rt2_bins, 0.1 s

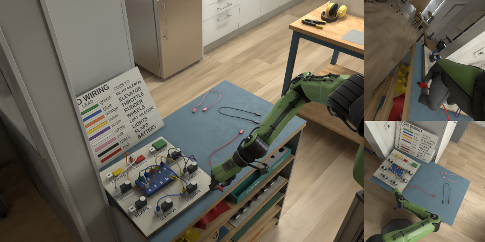R 343 -379 912, 15 -17 -97, 99 4 15, 2, tips 17 34 106, 19 58 108, 6 45 64, -10 42 57. Base. Camera 733 318 1941, -26 -71 -66, -92 38 -4

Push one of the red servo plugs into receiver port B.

0 128 128 128 125 129 127 255 128 128 128 128 128 128 128 128 128 128 128 128 128 128 128
